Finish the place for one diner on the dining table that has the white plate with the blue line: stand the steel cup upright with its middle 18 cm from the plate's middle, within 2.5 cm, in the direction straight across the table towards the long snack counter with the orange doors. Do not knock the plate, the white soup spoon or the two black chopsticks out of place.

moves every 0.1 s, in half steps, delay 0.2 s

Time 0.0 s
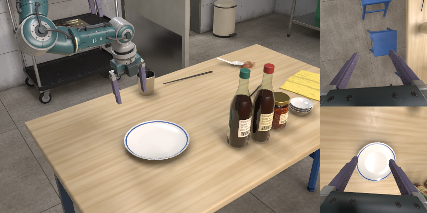C532 R469639492504598521583485554080e422571448 L424619640513599497550490414080e403563588

hold
R498498512504504501500
R498492531509512503500
R497488554515520505500
R498484569520528504500
R498482577523530506500
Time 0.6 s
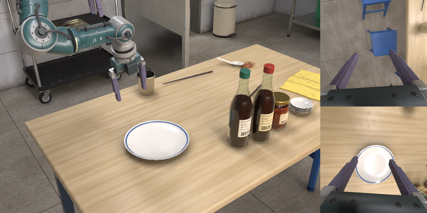C532 R469638498504596527587483546080e421573451 L424619640513599497550490414080e403563588

R497482579523532506500
R499484580523532506500
R499484580525530506500
R500484578523530506500
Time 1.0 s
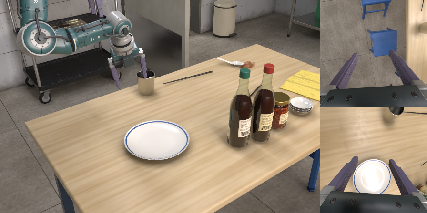C532 R468634515508591541596482521080e417578460 L424619640513599497550490414080e403563588

R500486578523530506500
R501488580523530506500
R501490578523532506500
R502492577523532506500
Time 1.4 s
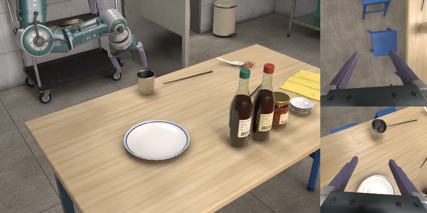C532 R469631532515583554599484496080e412581471 L424619640513599497550490414080e403563588

R502494577523530506500
R506500578523530506500
R506506576523530506500e484496549
R508514564522528505500e496498530
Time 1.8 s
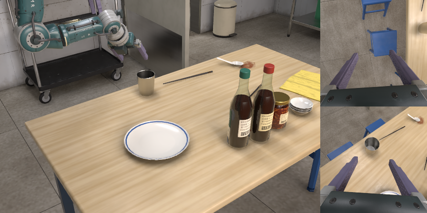C532 R469630548525574563595492471080e406582484 L424619640513599497550490414080e403563588

R510520546517524506500e506500515
R506518525511514504500e507502504
R503508509e504502499
Re501500498
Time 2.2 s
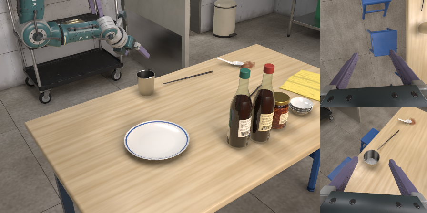C532 R471633559533566567589500455080e406582488 L424619640514599497550490414080e403563588

hold
hold
R500506500 L500504500
R500518500e498516499 L500516500e500518500
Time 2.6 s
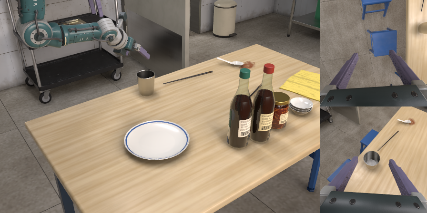C532 R471634559534566567589500455080e406582488 L424619640514599497550490414080e403563588

R500532500e498534499 L500534500e500534500
R498546499e499544497 L498546499e500544500
R500554500e503544499 L500554500e498546499
R500550500e501544498 L500550500e498544499
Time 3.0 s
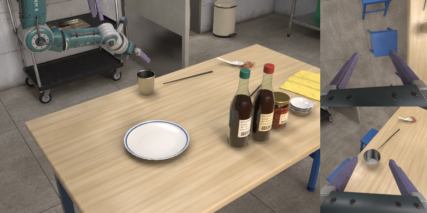C532 R471640559533566567589500455080e407587488 L424626640513599497550490414080e403569588

R500544500e500542500 L500544500e500542500
R500538500e498540499 L500538500e500540500
R500538500500502500500e498540499 L500538500e500540500
R500540500e498540499 L500538500e500540500
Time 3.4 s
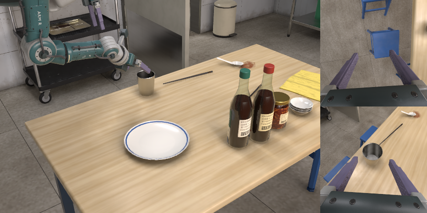C532 R471650559533566567589500455080e407597488 L424636640513599497550490414080e402578588

R500540500e500540500 L500538500e500540500
R502532501e497540501 L500532500e502538501
R500516500e496530501 L500518500e503528499
R500504500e496512501
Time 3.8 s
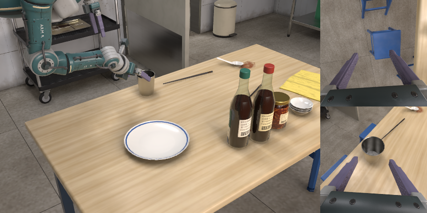C532 R471658559534566567589500455080e407603488 L424643640513599497550490414080e402584588

hold
hold
hold
R506512521
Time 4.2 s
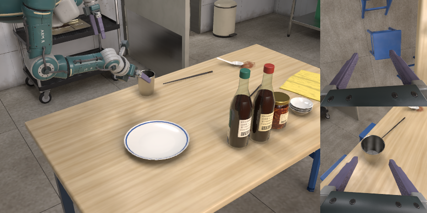C532 R471659559534566567589500454080e406607488 L424644640514599497550490414080e403588588

R513526544e537504523
R521542564e558504534
R529556564500498500500e570498549
R527554557e569490552
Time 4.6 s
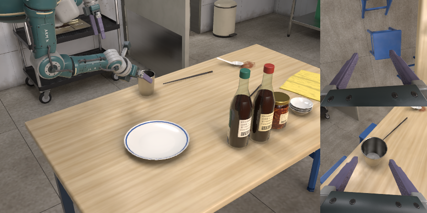C532 R474664567534566567589500455080e413607493 L424644640514599497550490414080e403588588

R522544547e565486547
R514532534e552486534
R512522521e539488523
Re519492513
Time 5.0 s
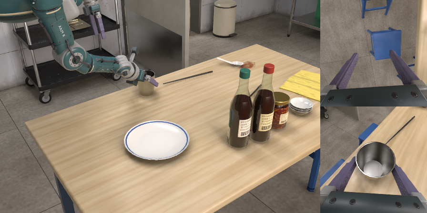C532 R479673578533566567589500455080e427605502 L424644640514599497550490414080e403588588

R502504501
hold
R500500500500500500460
R500500500500500500460
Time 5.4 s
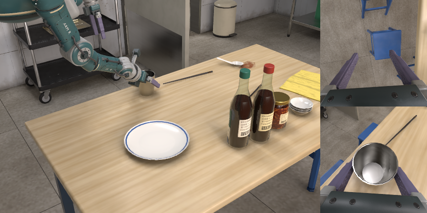C532 R479675579533566567589500455080e429604504 L424644640514599497550490414080e403588588

R500500500500500500460
hold
R500500500500500500460
R500500500500500500460
R500500500500500500490
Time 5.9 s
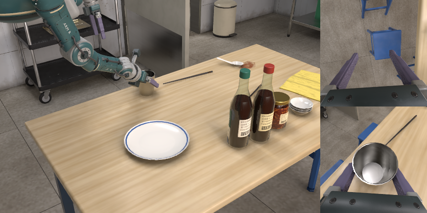C532 R480675579534566567589500455066e429604504 L424644640513599497550490414080e403588588

R500500500500500500490
R500500500500500500490
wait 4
R503482492500502500500
R507464479500508500500
R514458450500516500500
R523458425500522500500e444514458
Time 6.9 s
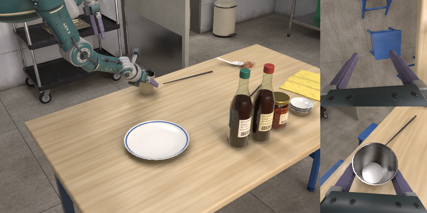C532 R480672577534566567589500454066e425605502 L424644640513599497550490414080e403588588

R530464404501528498500e451512452
R535470396501530498500
R536476392500530500500
R536480390500530500500
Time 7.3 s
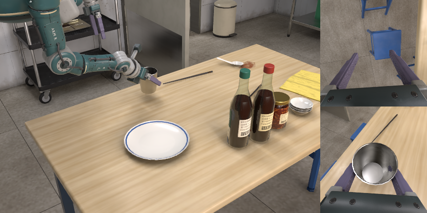C532 R485664561545566560580500440066e413607493 L424644640513599497550490414080e403588588

R535486387499532497500
R535490389499532497500e479498468
R535492389500530500500e488500467
R535492387500530500500e490500472
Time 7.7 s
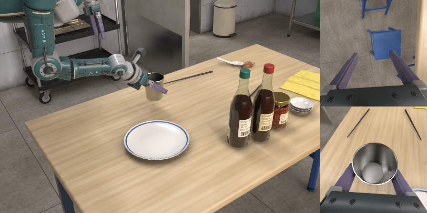C532 R491661540556566550567500426066e408607488 L424644640513599497550490414080e403588588

R535494387500530500500e493498477
R533496387500532500500e497498484
R533500387498532499500e501500490
R533502387498530499500e506502500
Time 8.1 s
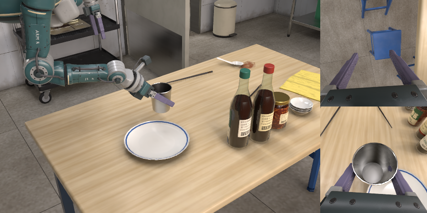C532 R498659516565566537549500413066e406607481 L424644640513599497550490414080e403588588

R531504386500530500500e513502500
R531504386500532500500e519502500
R531508386498532499500e525504500
R531510388498530499500e533504496
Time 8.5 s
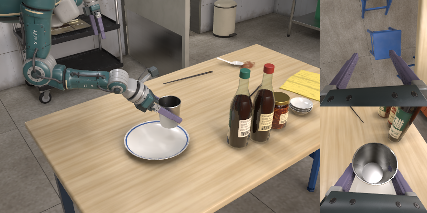C532 R505659491572566521528500404066e408607480 L424644640514599497550490414080e403588588

R529516387498530499500e540504499
R528520391500530500500e546502494
R526524403500528500500
R520526420500522500500
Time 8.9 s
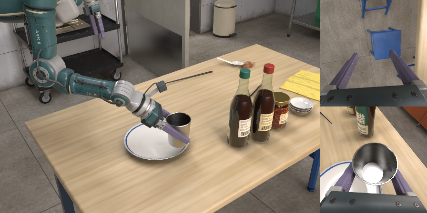C532 R512662464575566502503500400066e417608478 L424644640514599497550490414080e403588588

R514530446498514499500
R508528471497508501500
R504518489
hold
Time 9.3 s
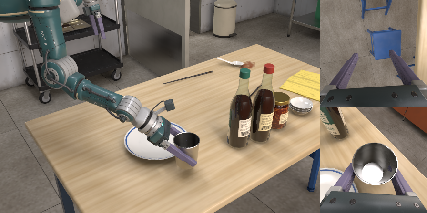C532 R516668449575565492489500401066e424607474 L424644640514599497550490414080e403588588

hold
hold
R501514503
R503528503503498499500
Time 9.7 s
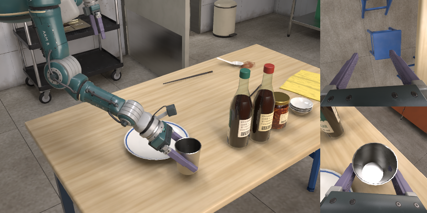C532 R516669448575566491488499401066e425607474 L424644640513599497550490414080e403588588

R504528501
R501520498
hold
hold
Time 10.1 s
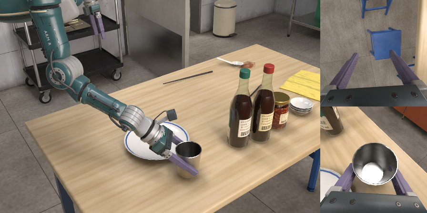C532 R517674449575566492489501401066e428606470 L424644640513599497550490414080e403588588

R498502499
hold
hold
R497502501500500500514 L500500500
hold
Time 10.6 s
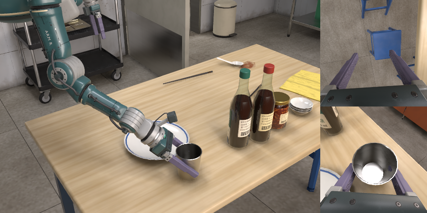C532 R517675449575565492489500401066e428606470 L424644640514599497550490414080e403588588

hold
hold
hold
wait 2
Re504502512
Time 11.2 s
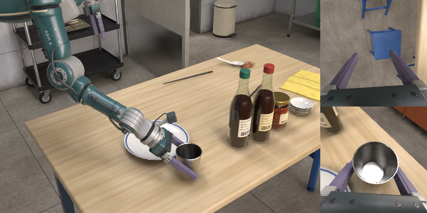C532 R517675449575566492489500401080e428606470 L424644640513599497550490414080e403588588

Re510504527
R500500500e514504534
Re518502535
Re520500534
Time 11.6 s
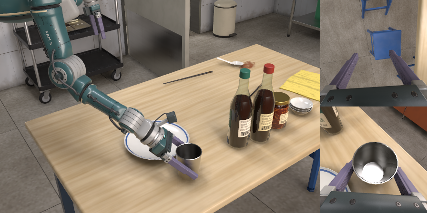C532 R517675449575565492489501401080e430606475 L424644640514599497550490414080e403588588

Re523498533
Re525496532
Re528494530
Re531492527
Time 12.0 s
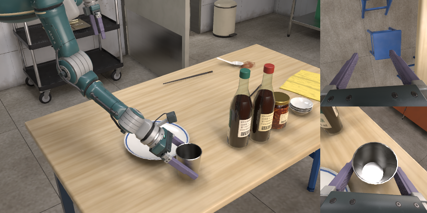C532 R517675449575565492489501401080e434606482 L424644640514599497550490414080e403588588

Re532488523
Re533486521
Re534486518
Re535484514
